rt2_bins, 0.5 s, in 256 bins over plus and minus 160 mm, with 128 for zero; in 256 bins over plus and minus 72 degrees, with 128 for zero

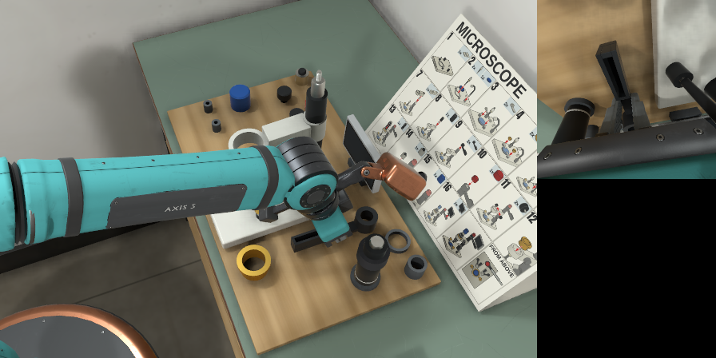R 667 161 40, 33 7 -94, -21 98 0, 17. Camera 488 -284 864, 8 57 -82, 99 -14 -1

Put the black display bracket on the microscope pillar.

0 127 130 215 128 128 166 255
